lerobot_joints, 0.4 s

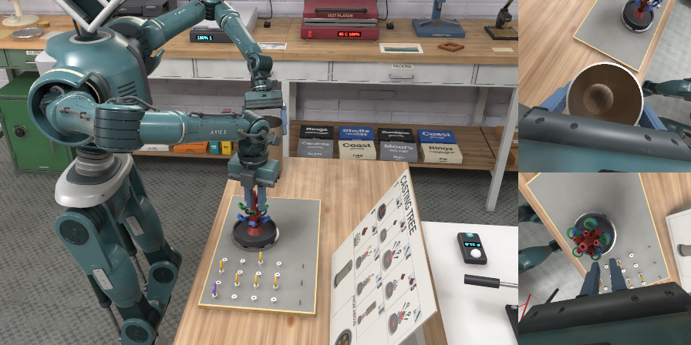R joints 111 46 -122 100 105 -69 -29, 474 -231 152, 0 6 -100, 97 -25 -1, 18. L joints 113 52 -131 111 -61 35 -37, 455 147 148, 14 -54 -83, -96 -26 0, 99. Torso joints 482. Base. Camera 631 -1254 866, -12 85 -52, 99 13 -2
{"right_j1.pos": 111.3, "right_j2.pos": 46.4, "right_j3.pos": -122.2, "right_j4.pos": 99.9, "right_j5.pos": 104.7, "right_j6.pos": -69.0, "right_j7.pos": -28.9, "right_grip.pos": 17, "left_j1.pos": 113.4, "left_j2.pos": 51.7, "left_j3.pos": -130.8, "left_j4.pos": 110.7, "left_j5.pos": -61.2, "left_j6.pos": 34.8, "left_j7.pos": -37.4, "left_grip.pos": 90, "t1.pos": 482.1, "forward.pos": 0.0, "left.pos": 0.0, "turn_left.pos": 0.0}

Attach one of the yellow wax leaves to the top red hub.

{"right_j1.pos": 101.9, "right_j2.pos": 52.2, "right_j3.pos": -122.6, "right_j4.pos": 91.3, "right_j5.pos": 105.6, "right_j6.pos": -61.7, "right_j7.pos": -55.9, "right_grip.pos": 17, "left_j1.pos": 113.9, "left_j2.pos": 52.1, "left_j3.pos": -130.7, "left_j4.pos": 111.0, "left_j5.pos": -61.1, "left_j6.pos": 35.2, "left_j7.pos": -37.3, "left_grip.pos": 78, "t1.pos": 481.4, "forward.pos": -0.1, "left.pos": -0.2, "turn_left.pos": 0.0}
